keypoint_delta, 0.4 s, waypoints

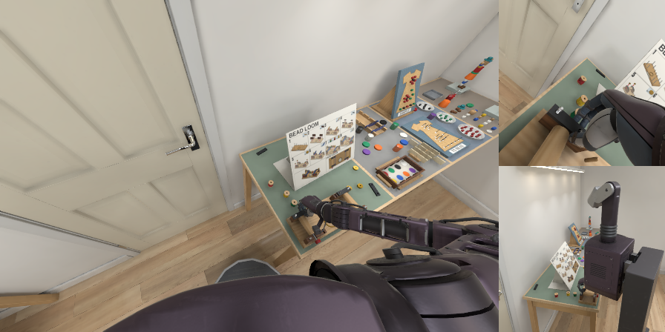R 223 671 242, -1 100 -1, -45 0 89, 14, tips 12 24 105, 20 51 106, 5 51 105, -9 36 47, -18 35 42. Base. Head -8 55. Camera 747, 0 82 57, 100 0 0

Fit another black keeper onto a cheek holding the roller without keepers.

R501489500516501467483501533t500478499i500524500m500524500r500500503l500499502 B500500500 E499500
